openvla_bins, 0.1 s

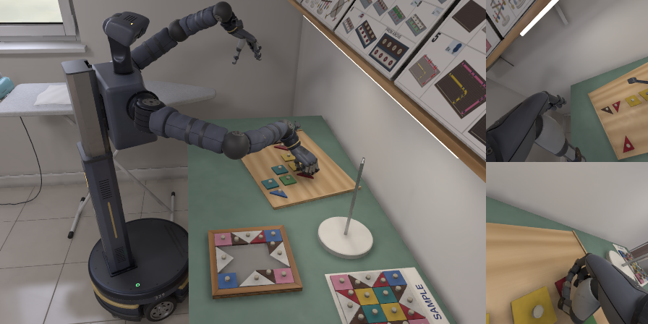R 261 51 1561, 1 84 54, 87 26 -42, 2, tips 18 33 106, 19 58 107, 7 43 71, -10 40 63, -21 39 57. L 17 -427 1576, -2 83 56, -87 26 -42, 96, tips 15 12 123, 21 -106 124, 4 -106 125, -13 -107 122, -28 -104 102. Base. Camera 1740, 2 -83 -56

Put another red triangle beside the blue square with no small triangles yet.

128 125 126 128 128 128 0 128 128 128 128 128 128 128 128 127 128 128 128 128 128 127 128 128 128 128 128 128 255 128 128 128 128 128 128 128 128 128 128 128 128 128 128 128 128 128 128
